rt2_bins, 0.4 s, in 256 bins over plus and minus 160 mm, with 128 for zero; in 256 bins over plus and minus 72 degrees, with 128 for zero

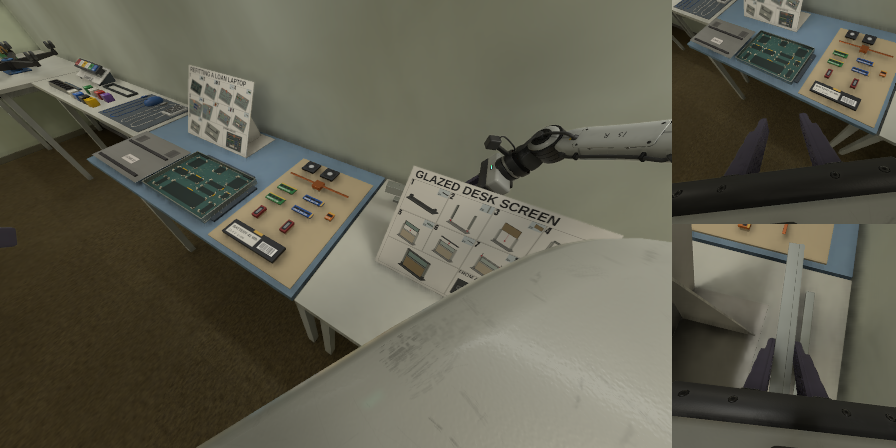R 412 -562 105, 40 29 -87, 58 -81 0, 27. L 492 284 359, 61 -24 -75, -37 -93 0, 50. Base. Head -28 50. Camera 138 -36 583, 57 -30 -77, -47 -88 0

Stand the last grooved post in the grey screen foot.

0 128 128 128 128 128 128 255 128 128 128 128 128 128 156 127 128 127 128 128
